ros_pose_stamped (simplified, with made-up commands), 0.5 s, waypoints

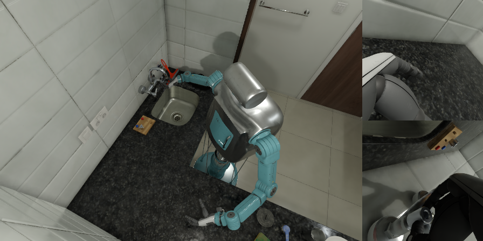R 244 -696 160, 68 -73 3, 71 64 -30, 10, tips 19 30 107, 17 63 109, 6 46 62. L 443 307 162, 23 -89 -39, -88 -36 31, 96, tips 15 12 123, 21 -106 124, 4 -106 125. Base. Camera 586 450 1368, -23 -50 -84, -91 42 0
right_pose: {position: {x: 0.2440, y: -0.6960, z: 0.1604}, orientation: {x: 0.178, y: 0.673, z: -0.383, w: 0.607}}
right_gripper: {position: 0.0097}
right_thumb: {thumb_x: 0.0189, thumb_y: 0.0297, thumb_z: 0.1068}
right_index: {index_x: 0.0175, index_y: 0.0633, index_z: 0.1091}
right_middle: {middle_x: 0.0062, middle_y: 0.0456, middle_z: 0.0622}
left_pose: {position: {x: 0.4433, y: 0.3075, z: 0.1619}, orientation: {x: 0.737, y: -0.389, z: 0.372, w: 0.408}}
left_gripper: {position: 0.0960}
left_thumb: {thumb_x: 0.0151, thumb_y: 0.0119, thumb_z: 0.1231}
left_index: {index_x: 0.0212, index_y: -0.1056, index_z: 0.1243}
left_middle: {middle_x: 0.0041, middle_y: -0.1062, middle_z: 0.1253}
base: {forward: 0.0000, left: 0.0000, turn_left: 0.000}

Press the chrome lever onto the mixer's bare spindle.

right_pose: {position: {x: 0.2442, y: -0.6960, z: 0.1605}, orientation: {x: 0.177, y: 0.673, z: -0.383, w: 0.607}}
right_gripper: {position: 0.0164}
right_thumb: {thumb_x: 0.0186, thumb_y: 0.0236, thumb_z: 0.1066}
right_index: {index_x: 0.0172, index_y: 0.0693, index_z: 0.1090}
right_middle: {middle_x: 0.0063, middle_y: 0.0451, middle_z: 0.0633}
left_pose: {position: {x: 0.4432, y: 0.3079, z: 0.1617}, orientation: {x: 0.737, y: -0.389, z: 0.372, w: 0.408}}
base: {forward: -0.0001, left: 0.0001, turn_left: 0.000}
